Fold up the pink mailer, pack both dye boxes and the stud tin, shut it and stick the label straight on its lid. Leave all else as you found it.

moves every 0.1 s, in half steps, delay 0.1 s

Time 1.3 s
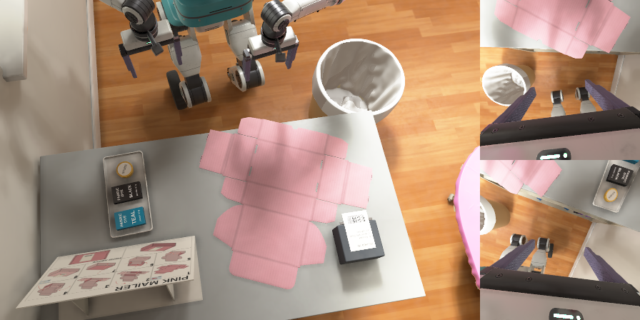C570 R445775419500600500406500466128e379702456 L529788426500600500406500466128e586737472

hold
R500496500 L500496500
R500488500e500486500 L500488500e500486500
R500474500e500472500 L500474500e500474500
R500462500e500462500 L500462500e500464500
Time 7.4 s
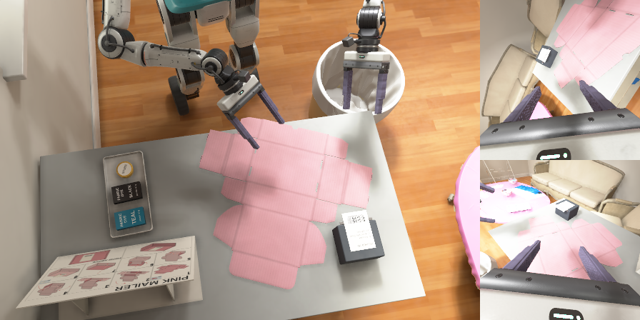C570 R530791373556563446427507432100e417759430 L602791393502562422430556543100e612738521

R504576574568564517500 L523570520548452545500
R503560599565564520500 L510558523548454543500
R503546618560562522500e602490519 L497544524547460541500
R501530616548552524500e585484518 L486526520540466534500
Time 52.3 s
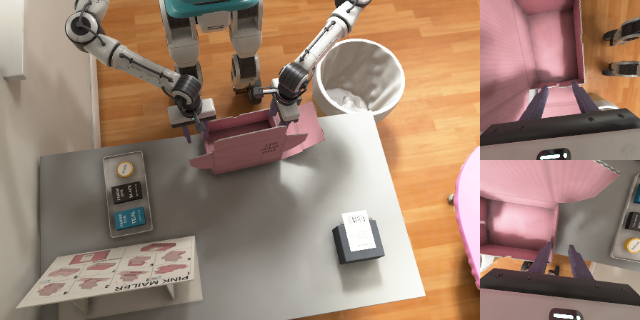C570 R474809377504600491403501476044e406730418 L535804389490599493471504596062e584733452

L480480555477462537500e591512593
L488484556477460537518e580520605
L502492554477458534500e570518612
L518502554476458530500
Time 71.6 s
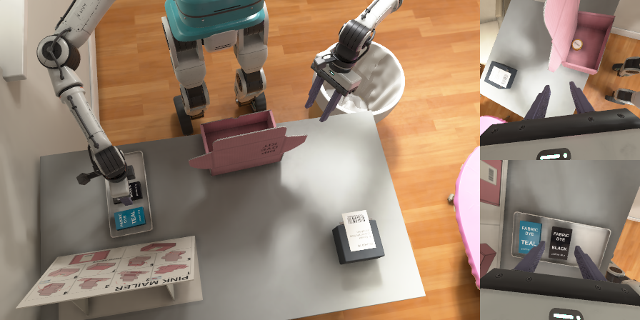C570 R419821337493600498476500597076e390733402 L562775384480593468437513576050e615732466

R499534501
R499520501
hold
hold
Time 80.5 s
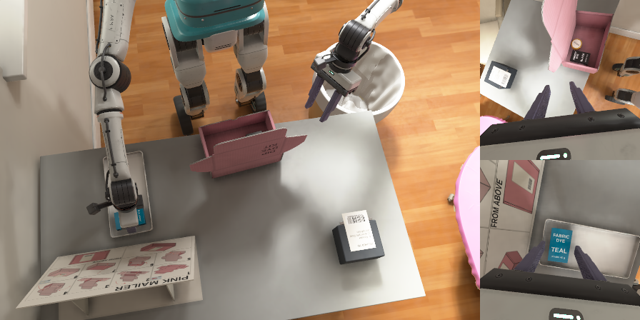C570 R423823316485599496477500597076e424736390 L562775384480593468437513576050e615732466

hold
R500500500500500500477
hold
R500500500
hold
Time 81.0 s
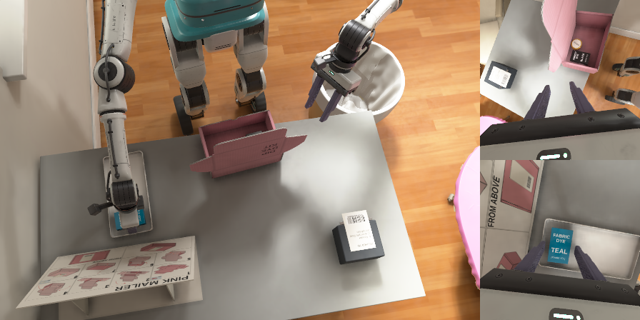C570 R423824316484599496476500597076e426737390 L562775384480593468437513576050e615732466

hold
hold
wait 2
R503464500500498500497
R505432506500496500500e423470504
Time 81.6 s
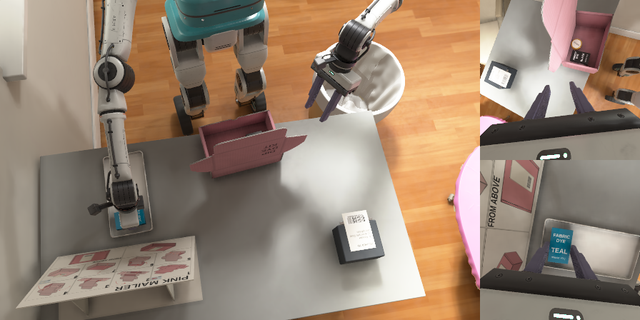C570 R423824316484599496476500597054e426737390 L562775384480593468437513576050e615732466

R516436524500486500500e413468510
R533460543501476499500
R542470554501470499500
R554474567501462499500
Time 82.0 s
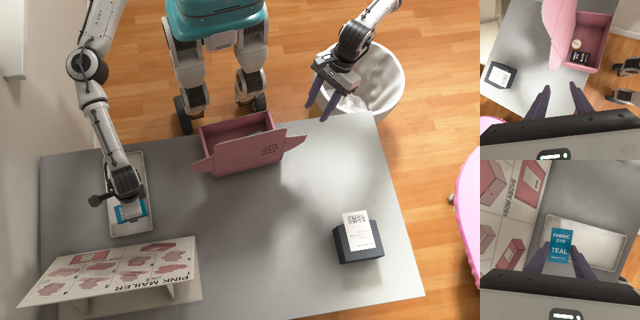C570 R427812321485599494466500594054e408731392 L562775384480593468437513576050e615732466

R563476580501454499500
R568478586501450499500
R568478586501448499500
R567478585503448500500e483490507
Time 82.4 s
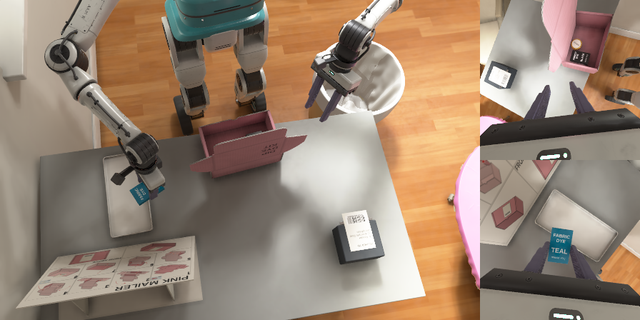C570 R440806337488599489437501578054e396730398 L562775384480593468437513576050e615732466

R569478583503450500500e491488502
R570478585501450499500e497492500
R571478584501450499500
R578482576501448499500
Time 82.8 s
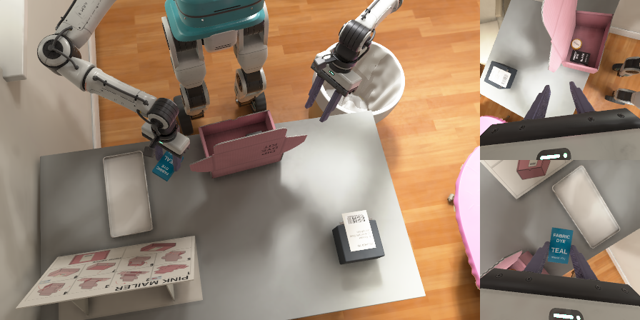C570 R455802356492599486412500548054e393728399 L562775384480593468437513576050e615732466

R588486563501446499500
R598494544501446501500
R606502529501448501500e577504466
R611506522501450499500e581504471
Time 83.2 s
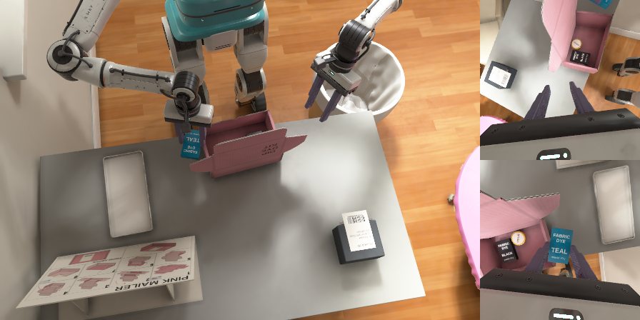C570 R474799370498599484400500509054e401729395 L562775384480593468437513576050e615732466

R599504519501454499500e575506479
R557502511500472500500e542506490
Re509502498
hold
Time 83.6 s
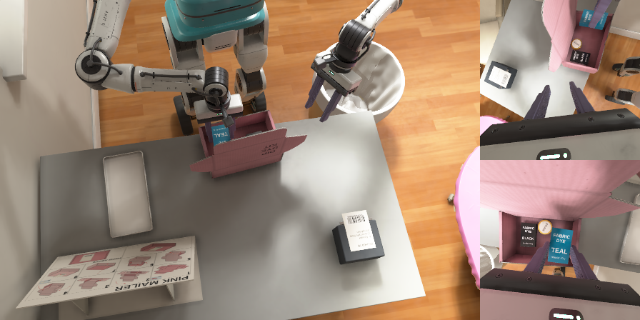C570 R493800374503599485403499478054e416730390 L562775384480593468437513576050e615732466

hold
R499528490500494497500
R501556480500490500500
R500572484500494500500
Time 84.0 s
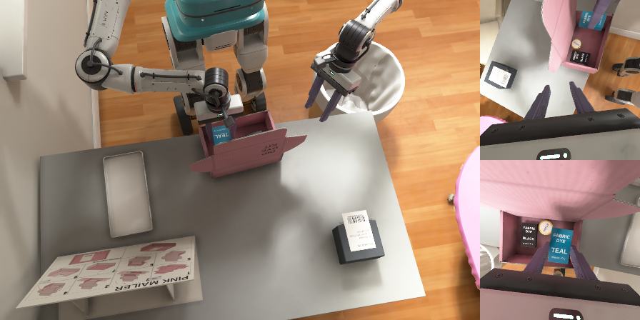C570 R493802373504599485403500476054e416731390 L562775384480593468437513576050e615732466

R502574493
R500566497e508524506
R501552499
R500542500
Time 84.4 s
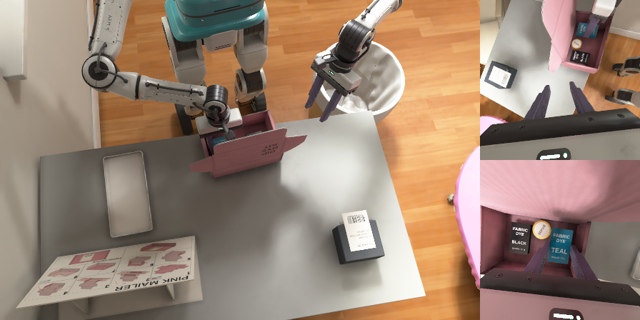C570 R494818371504599485404500473054e417738392 L562775384480593468437513576050e615732466

R499532501500500500507
R500516500
hold
hold
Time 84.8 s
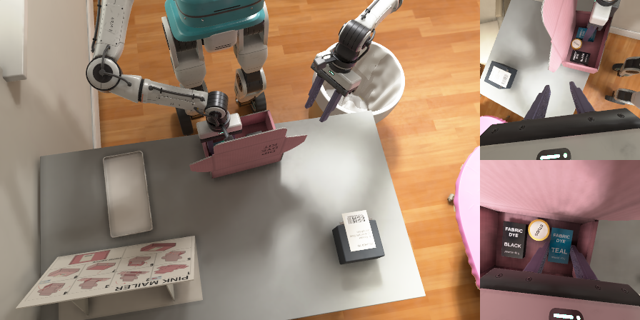C570 R494825371504599485404500473054e418741393 L562775384480593468437513576050e615732466

hold
hold
hold
hold
R500466500
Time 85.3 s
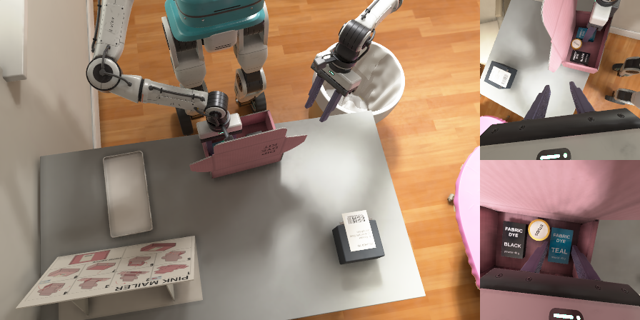C570 R494825371505599485404500473061e418741393 L562775384480593468437513576050e615732466

R500428500
R499400499500498500500
R493392498499492501495e484446488
R471402494493468498500e453446499
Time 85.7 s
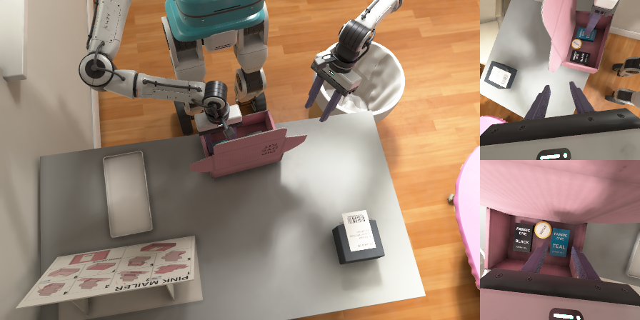C570 R493808371505599485404500472061e416735391 L562775384480593468437513576050e615732466

R446422487489444496500e415452516
R434438483486432496500e403458530
R433448482485430498500
R438456478483428496500
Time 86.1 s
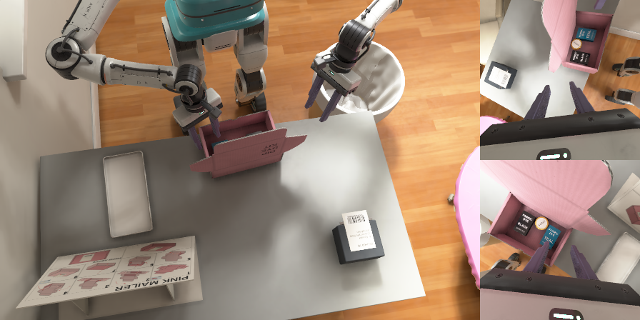C570 R481791368515597479425498434056e400724394 L562775384480593468437513576050e615732466

R442458474485426495500
R447460470486426496500
R452466470485432498500
R473478481490458498500
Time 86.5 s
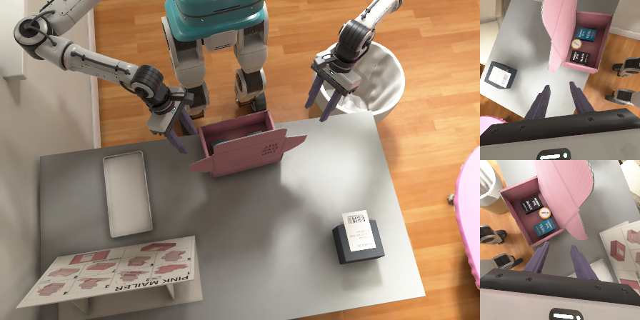C570 R469782362530593481470490405056e382719406 L562775384480593468437513576050e615732466

R492494494
R500500497499498501500
hold
B499500499
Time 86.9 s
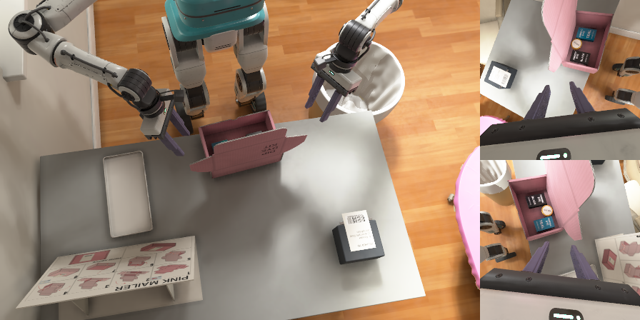C570 R467780360533593482482487402056e378718409 L562775384480593468437513576050e615732466

B495500490
B489500473
R497500503 B483501456
L496498501 B478501445
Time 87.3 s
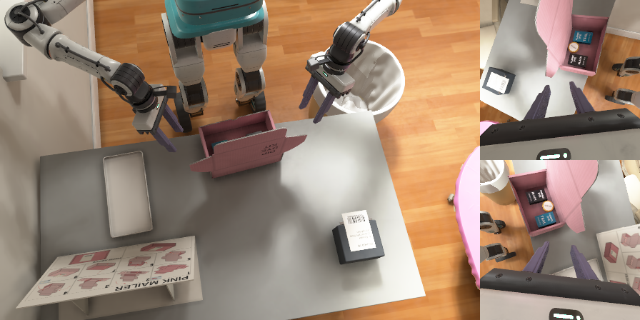C570 R459780365531593480477487404056e375718415 L555775383478593469441513580050e614732464

B477501441
R499498501 B478501445
R500500500 B483501456
B489501473
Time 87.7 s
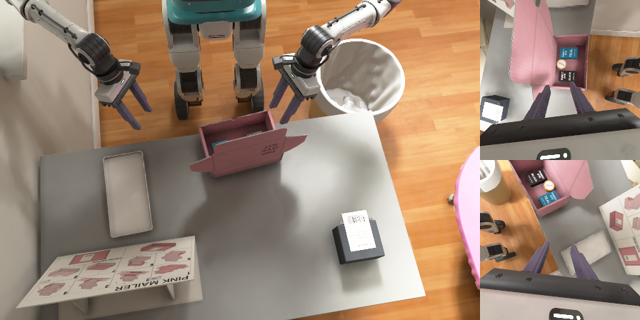C570 R434780382528593475460487409056e360718445 L532775383474593473455513589050e604732452

R503502497
R504500496 L504502499
hold
hold
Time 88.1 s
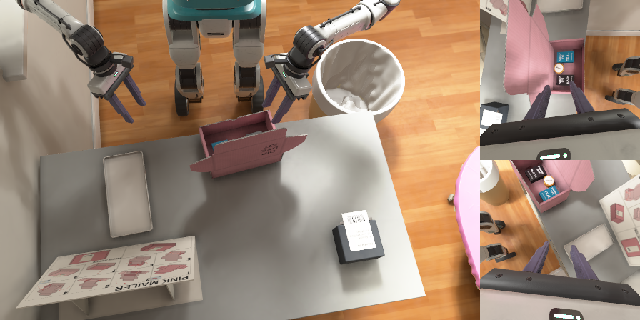C570 R431780385527593474458487410056e358718454 L529775383473593474458513590050e602732449

R499500501
hold
hold
R525494480504494504500 L521502500500498506506
R548488460507486507500 L542504503498498513500
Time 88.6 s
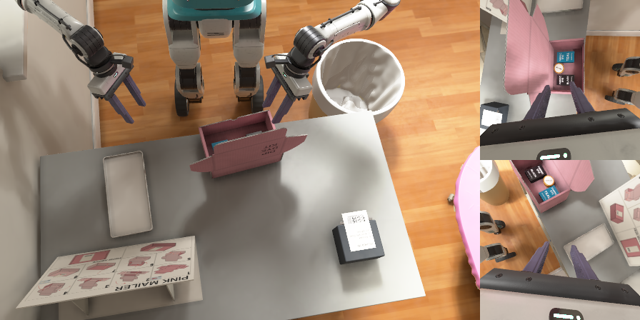C570 R431780385527593474458487410056e358718453 L529775383473593474458513590050e602732449

R560484453508484509500 L552504502499498517500
R557484455506484510500 L552504502499496517500
R555486457506484510500 L549504502498496515500
R554488455508484509500 L547504501498498515500
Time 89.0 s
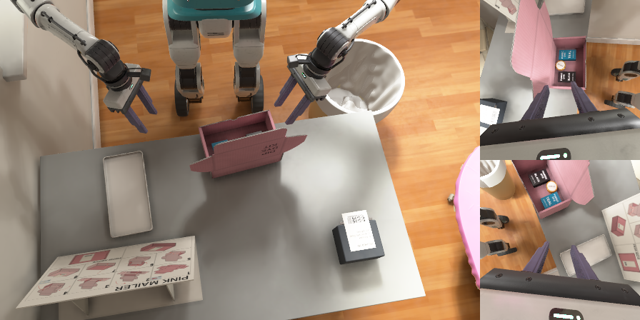C570 R443777375523596482469490405056e371718437 L540776383463589472455509589056e610732460

R555486454507484507500 L548506500500498516500
R555486454505484509500 L550508496500496516500
R555486454505484509500 L546508489497496518500
R555486454506484510500 L541510480497496518500
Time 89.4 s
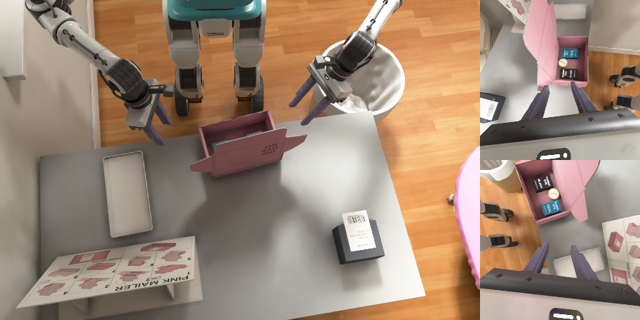C570 R455774365518598491482494402056e389716424 L550777383454584471452504588056e615731470

R555486454506486510500 L533514468497496518500
R555486454504486507500 L525516462499496517500
R555486454495486507500 L513510475499496511500
R549488456487488503500
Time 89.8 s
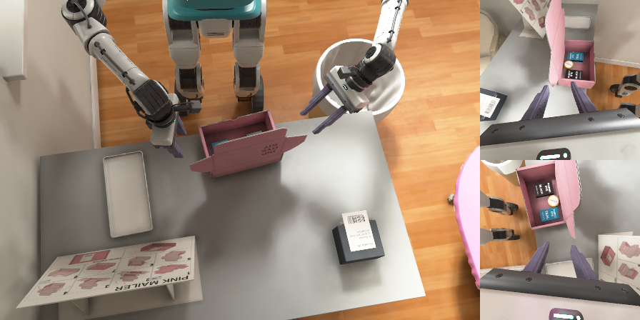C570 R467771355513599499494499400056e414712416 L558780377443576468449498586056e615734471

R530490473489492502500
hold
hold
hold
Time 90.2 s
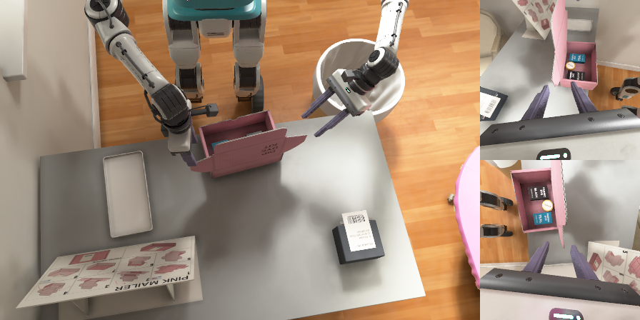C570 R475769350510599494501493400056e425710416 L558780376442575467448498586056e615734471

hold
hold
R501532499e496512501 L482522489
R504562502e497526497 L466544480
